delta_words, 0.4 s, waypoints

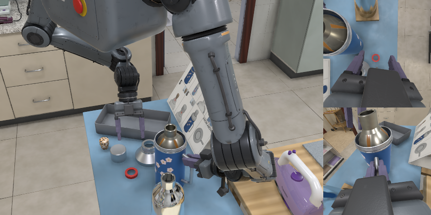R 86 862 884, -66 42 63, 69 0 72, 13. L -112 827 971, 7 87 -49, -99 1 -12, 70. Base. Camera 1030, 0 59 81, 100 1 0

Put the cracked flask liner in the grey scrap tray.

R right 0 tipaway 0 close 13 L right 63 up 94 away 7 tipnear 20 cw 6 tipright 1 B500500500
